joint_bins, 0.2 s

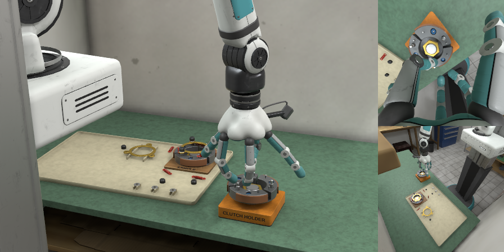R joints 20 49 114 0 18 158, 484 -154 103, 0 0 -100, -100 -3 0, 32, tips 0 -24 146, 108 -35 133, 14 20 147, -14 19 147, -109 -35 133. Torso joints 858. Base. Camera -559 -677 667, 79 49 -37, 52 -85 -2

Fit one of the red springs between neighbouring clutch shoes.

128 128 128 128 128 128 53 128 128 128 129 128 127 128 128 128 128 128 128 126 128 126 128 128 128 128
